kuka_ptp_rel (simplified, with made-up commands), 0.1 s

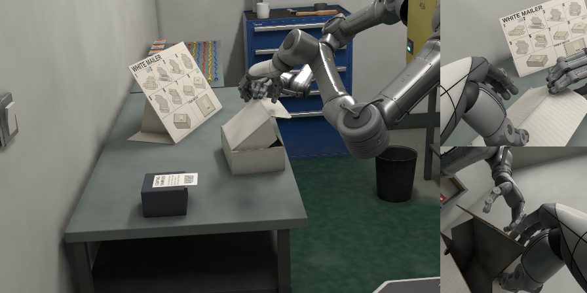R joints 28 66 -64 112 40 31 6, 570 -161 1021, 48 72 -50, 11 51 85, 57, tips 13 17 134, 25 93 136, 6 87 135, -11 84 132. L joints 48 32 -52 125 31 -76 68, 574 -42 1082, 1 -37 -93, -92 37 -15, 59, tips 12 -13 134, 25 -89 136, 6 -89 135, -12 -89 131. Torso joints 815. Base. Camera 733 1680 1580, -1 -94 -35, -100 4 -6

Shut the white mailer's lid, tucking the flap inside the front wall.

R: GRIP(56.2)
R: SET_thumb({thumb_x -0.5, thumb_y -1.7, thumb_z 0.0})
R: SET_middle({middle_x 0.0, middle_y 0.9, middle_z 0.0})
R: SET_ring({ring_x 0.0, ring_y 2.8, ring_z 0.0})
L: PTP_REL {A1 0.05, A2 -0.36, A3 -0.06, A4 -0.26, A5 1.04, A6 -1.11, A7 0.87}
L: GRIP(59.5)
